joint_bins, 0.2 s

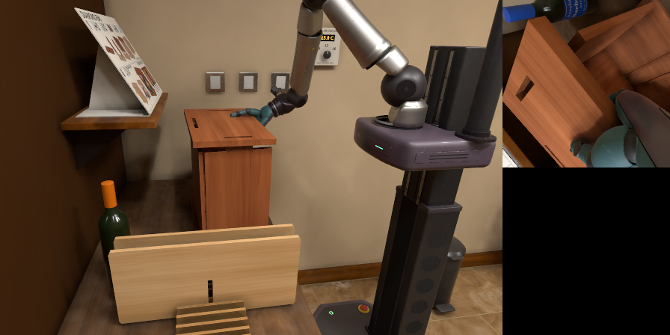R joints 25 46 -29 120 124 67 10, 503 -274 375, 97 19 13, 18 -26 -95, 11, tips 21 38 123, 24 66 127, 4 61 126, -13 57 119, -27 55 109. Torso joints 846. Base. Camera 636 832 631, -17 -92 -37, -99 17 2

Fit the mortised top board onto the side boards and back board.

128 127 128 128 125 126 132 0 128 128 128 128 128 128 128 128 128 128 128 128 128 128 128 128 128 128 128
